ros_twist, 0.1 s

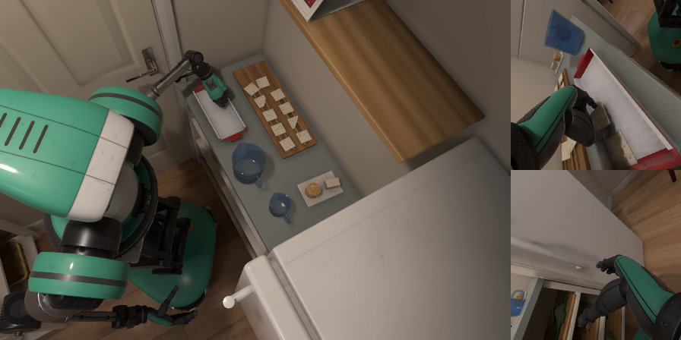R 186 -235 766, 68 73 -11, 66 -67 -36, 96, tips 15 -12 123, 21 106 124, 4 106 125, -13 107 122, -28 104 102. L 208 571 867, 26 27 -93, -55 83 9, 30, tips 15 -15 125, 15 -77 126, 6 -44 71, -10 -40 63, -21 -40 57. Base. Camera 348 -225 2089, 3 37 -93, 99 9 7

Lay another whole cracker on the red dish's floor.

right_twist: {linear: {x: 0.000, y: 0.000, z: 0.000}, angular: {x: 0.00, y: 0.00, z: 0.00}}
right_gripper: {position: 0.096}
right_thumb: {thumb_x: 0.000, thumb_y: 0.000, thumb_z: 0.000}
right_index: {index_x: 0.000, index_y: 0.000, index_z: 0.000}
right_middle: {middle_x: 0.000, middle_y: 0.000, middle_z: 0.000}
right_ring: {ring_x: 0.000, ring_y: 0.000, ring_z: 0.000}
right_little: {little_x: 0.000, little_y: 0.000, little_z: 0.000}
left_twist: {linear: {x: -0.009, y: 0.002, z: -0.020}, angular: {x: 0.00, y: 0.00, z: -0.09}}
left_gripper: {position: 0.029}
left_thumb: {thumb_x: -0.010, thumb_y: 0.020, thumb_z: 0.000}
left_index: {index_x: -0.010, index_y: -0.010, index_z: 0.000}
left_middle: {middle_x: 0.000, middle_y: 0.000, middle_z: 0.000}
left_ring: {ring_x: 0.000, ring_y: 0.000, ring_z: 0.000}
left_little: {little_x: 0.000, little_y: 0.000, little_z: 0.000}
cmd_vel: {linear: {x: 0.000, y: 0.000}, angular: {z: 0.00}}
